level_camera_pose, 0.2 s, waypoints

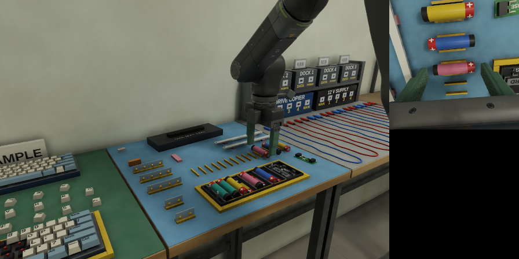R 188 309 709, 0 100 0, 49 0 -87, 80. Base. Camera 337, -1 34 94, 100 2 0
R547577427500600500549500413080 B500500500

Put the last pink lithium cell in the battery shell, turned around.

R547578427500600500549500413058
